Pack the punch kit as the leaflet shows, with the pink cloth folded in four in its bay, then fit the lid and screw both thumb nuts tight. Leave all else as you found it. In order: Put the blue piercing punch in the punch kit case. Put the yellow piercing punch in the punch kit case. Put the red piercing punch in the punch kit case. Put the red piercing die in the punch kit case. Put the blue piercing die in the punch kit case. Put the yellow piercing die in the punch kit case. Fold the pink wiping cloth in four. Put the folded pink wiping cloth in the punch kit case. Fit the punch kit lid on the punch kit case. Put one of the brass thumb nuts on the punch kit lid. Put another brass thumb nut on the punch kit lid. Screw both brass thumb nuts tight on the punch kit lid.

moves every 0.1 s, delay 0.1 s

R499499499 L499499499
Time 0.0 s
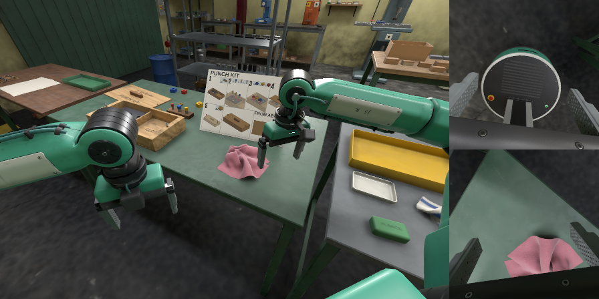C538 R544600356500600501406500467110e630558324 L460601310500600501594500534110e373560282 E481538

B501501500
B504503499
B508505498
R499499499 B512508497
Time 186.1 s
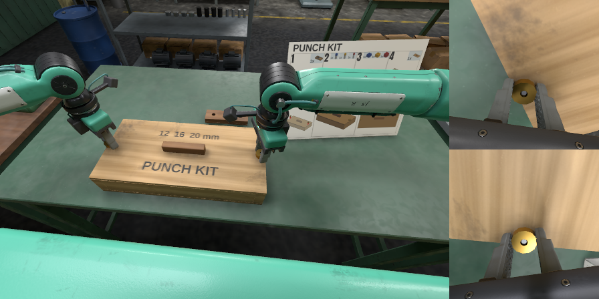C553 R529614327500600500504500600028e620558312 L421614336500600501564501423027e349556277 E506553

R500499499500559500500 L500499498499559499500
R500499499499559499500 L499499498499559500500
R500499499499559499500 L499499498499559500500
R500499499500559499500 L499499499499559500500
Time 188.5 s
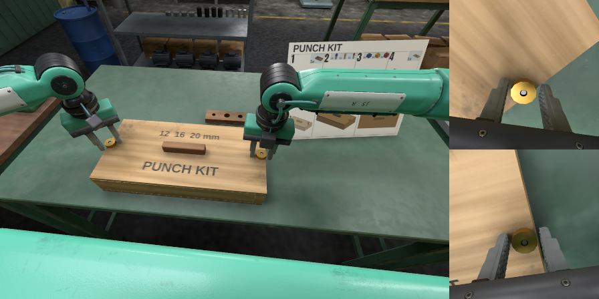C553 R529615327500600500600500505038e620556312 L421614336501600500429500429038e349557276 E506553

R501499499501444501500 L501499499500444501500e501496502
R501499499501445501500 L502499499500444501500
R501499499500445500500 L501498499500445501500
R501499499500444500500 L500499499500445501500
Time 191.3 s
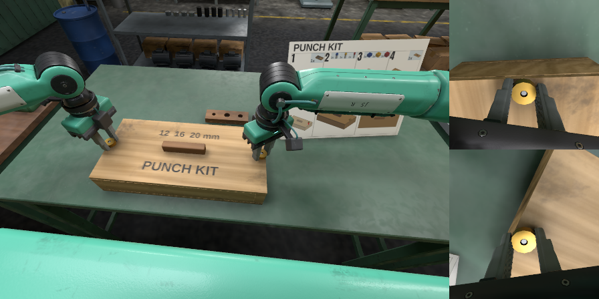C553 R529614327500600500404500471027e621558311 L421614336500600500550500586028e349556277 E506553

R501499499500558500500 L501499498500559500500
R501499499499558499500 L501499498500558500500
R500499498499559499500e499497501 L501499498499558500500
R500499499500559499500 L501499498499559499500
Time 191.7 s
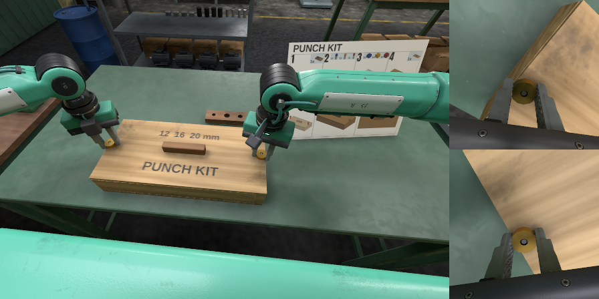C553 R529615327500600500411500546027e621559311 L421614336500600501596500526027e349556277 E506553

R500499499500558499500 L500499498499559499500e501497501
R500499499500559499500 L500499498500559499500
R500499499499558499500 L500499498500558499500
R500499499499558499500e498496501 L500499498499558499500
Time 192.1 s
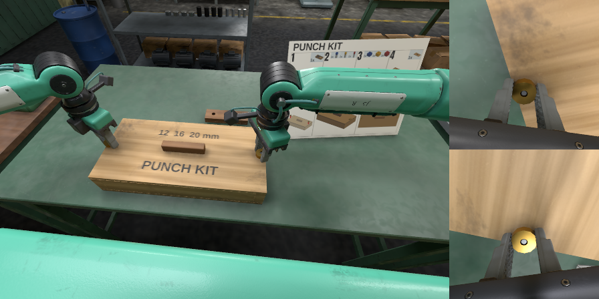C553 R529614327500600500490500600027e620557311 L421614336500600501574501433027e349555276 E506553

R500500499499559500500 L500499498499559500500
R500500499499559500500 L500499498499558500500
R500500500499558500500 L500499498499558500500
R500500500499559500500 L500499499499558500500e501499503
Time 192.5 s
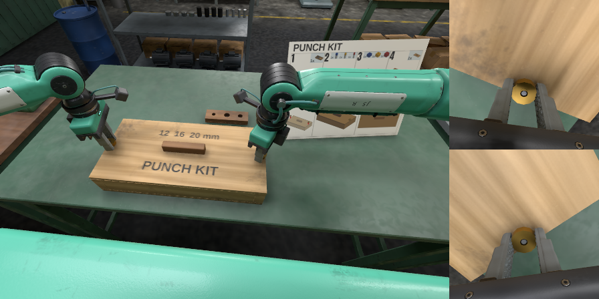C553 R529614327500600500571500571027e621557311 L421614336500600501495501400027e349556277 E506553

R500500500499557499500 L500499499499556500500
R501499499500485500500 L500499499500485500500
hold
hold
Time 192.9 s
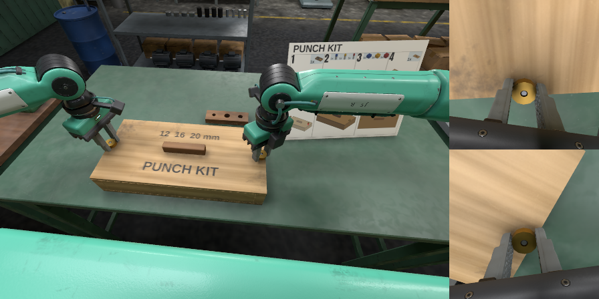C553 R530615327500600500579500562029e621558311 L421615336500600501482501402027e349557277 E506553

hold
hold
R500499499500505500500 L500499499500505501500
R500499499500511500500 L499499499500511501500
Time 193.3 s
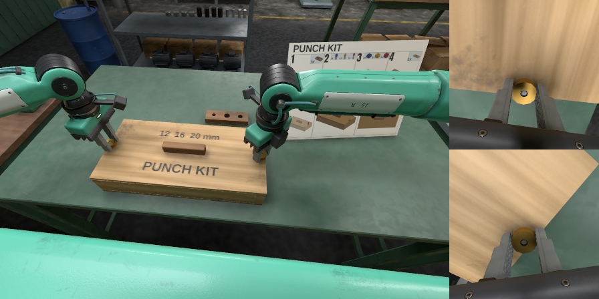C553 R530615327500600500578500563028e621558311 L421615336500600501484501401027e349557277 E506553

R500499499500513500500 L499499499500513501500
R500499499500513500500 L499499499500513501500
R500499499500513500500 L499499499500513501500
R500499499500513500500 L499499499500513501500
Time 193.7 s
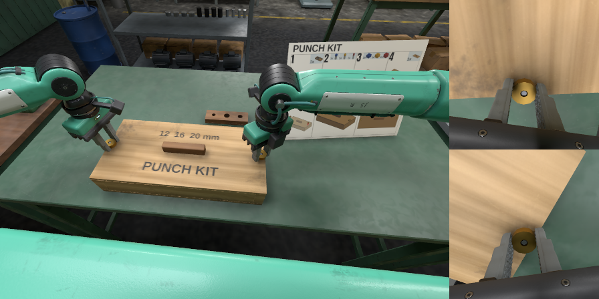C553 R529615327500600500589500546027e620558312 L421615336500600501464501407027e349557276 E506553

R501499499500510500500
L499499499500503501500
hold
hold
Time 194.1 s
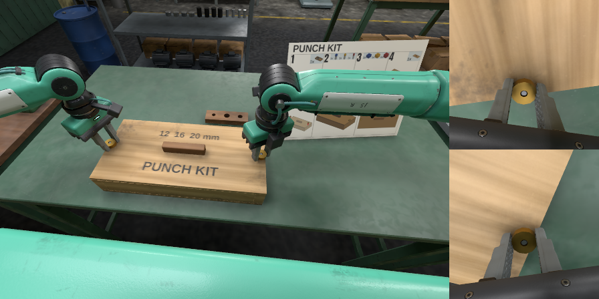C553 R529615327500600500592500540028e620558312 L421615336500600501458501409027e349557276 E506553

L499499499500506500500
L499499499500510500500
L499499499500511501500
L499499499500511501500
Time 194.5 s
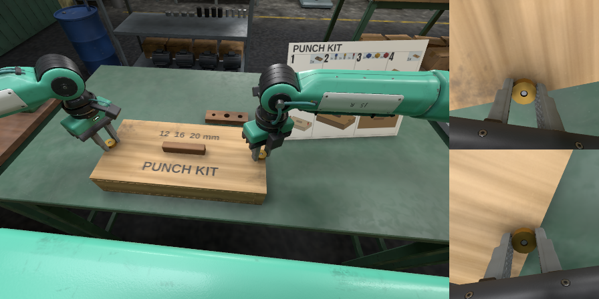C553 R529615327500600500592500540028e620558312 L421615336500600501449501414027e349557277 E506553

L499499499500508501500
hold
hold
L500499499500500500500
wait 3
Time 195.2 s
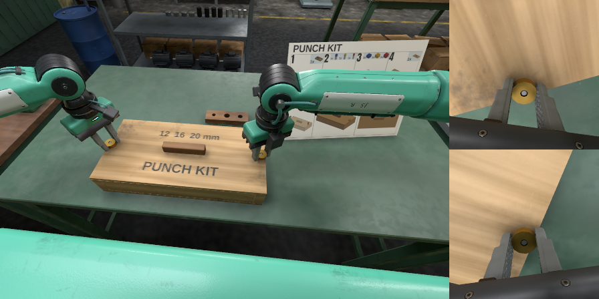C553 R529615327500600500592500539028e620558312 L421615336501600500445501417027e349558277 E506553

R500499499500501500522 L500499499500500500523
hold
hold
L501499499
hold
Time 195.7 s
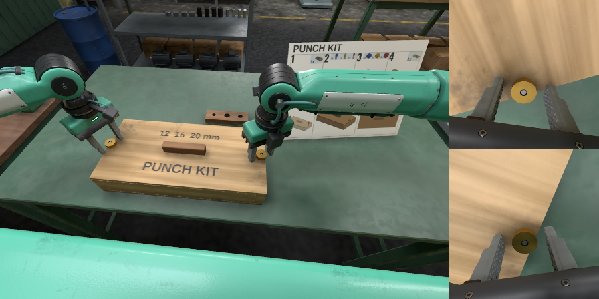C553 R529615327500600500592500539050e620558312 L421615336501600500445501417050e349558276 E506553

R501495499 L501494499500501501500
R501490499 L500488499500502501500
R502480499 L499479498
R502471498 L499471498
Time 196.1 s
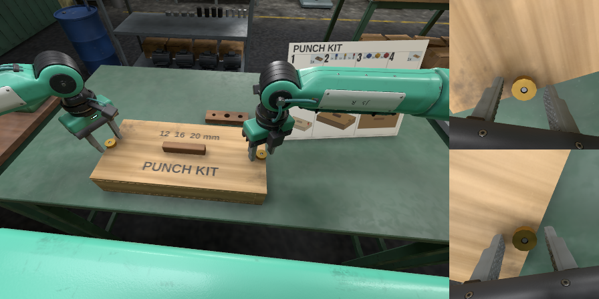C553 R529612327500600500592500539050e621555311 L420612336500600500443500418050e349557276 E506553

R506464495 L495464497
R511461493 L490460495
R516459490 L485458493
R519459488 L482458492
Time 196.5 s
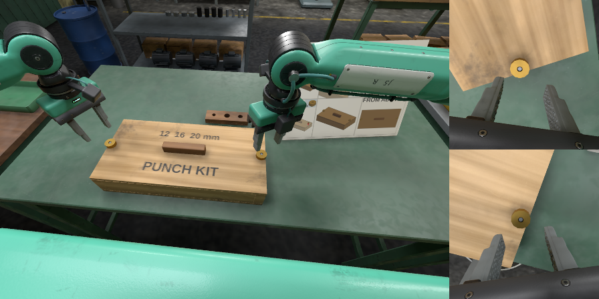C553 R533596325500600500592500539050e624547308 L417596335500600501443500418050e348554273 E506553

R517466489 L484466492
R512475492500500500500 L488476494
R507487496 L494486497
R503495498 L498494499
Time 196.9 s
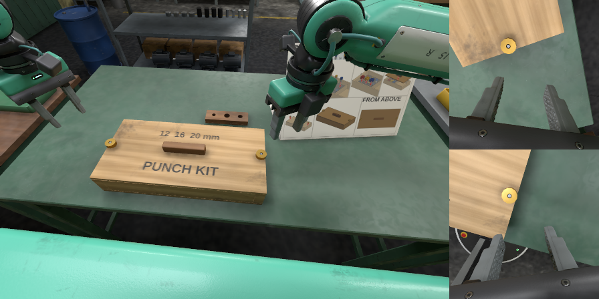C553 R538583321500600500592500538050e629542304 L410583332500600501443501418050e347554270 E506553

hold
hold
hold
hold
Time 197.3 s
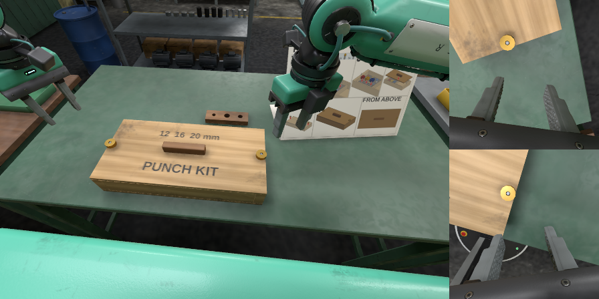C553 R539583321500600500592500539050e629542304 L410582332500600500443500418050e347554270 E506553

hold
R501500499
hold
R501500499
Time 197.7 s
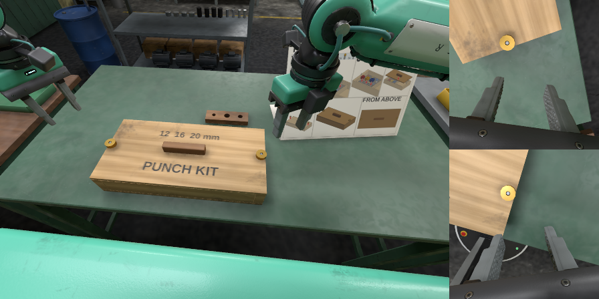C553 R539583321500600500592500539050e629542304 L410582332500600500443500418050e347554270 E506553

hold
